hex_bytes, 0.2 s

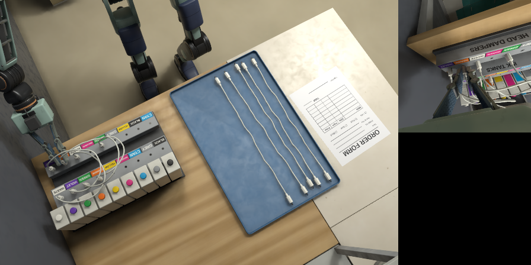R -425 1082 216, 33 67 -66, 89 0 45, 12. Base. Camera 1160, 0 96 26, 100 0 0

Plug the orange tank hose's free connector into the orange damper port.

86280484D800800800FFF800800800
